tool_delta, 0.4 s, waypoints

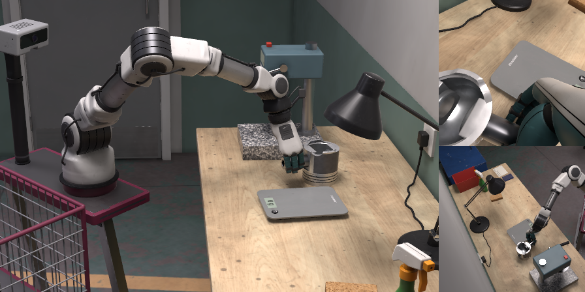R 223 824 1932, 14 87 47, 26 42 -87, 30, tips 15 23 124, 22 68 125, 4 68 125, -12 68 121. Camera 894, 0 37 93, 100 -1 0

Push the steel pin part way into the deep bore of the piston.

R512500502500501499485t504528491i498485496m500493498r500494498
